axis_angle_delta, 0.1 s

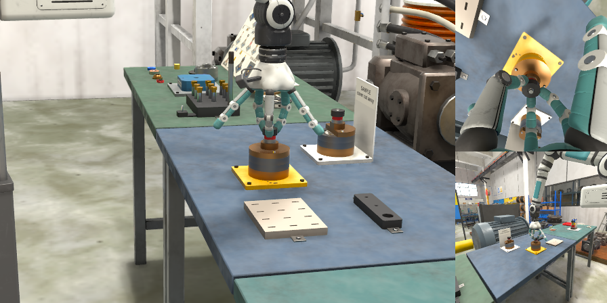R 529 -29 115, 0 0 -100, 52 85 0, 27, tips 0 -21 146, 111 -36 131, 13 18 146, -13 18 146, -107 -35 134. Base. Camera -222 -1446 542, 40 87 -29, 91 -41 2

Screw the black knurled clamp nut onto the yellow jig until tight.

position: 0.0 0.0 0.0; rotation: -0.01 0.01 -1.00 6.5; gripper: 1.1; thumb: 0.0 2.3 -1.5; index: -0.6 0.2 0.5; middle: -1.3 -1.7 -1.2; ring: 1.3 -1.8 -1.3; little: 0.5 0.1 0.4
